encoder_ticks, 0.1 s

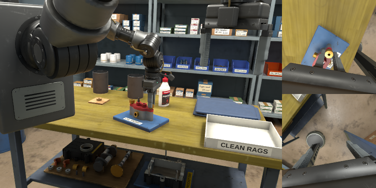R joints 5 135 7 122 -72 43 130, 329 -481 1348, 0 0 -100, 0 -100 0, 110. L joints 101 -14 -130 52 -60 34 95, 619 -3 1072, 0 0 -100, -91 -41 0, 25. Torso joints 888. Camera -160 -701 1422, 68 67 -28, 71 -71 3
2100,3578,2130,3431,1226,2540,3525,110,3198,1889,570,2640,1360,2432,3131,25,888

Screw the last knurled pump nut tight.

2100,3576,2129,3433,1227,2537,3526,110,3190,1887,580,2626,1344,2428,2797,0,889
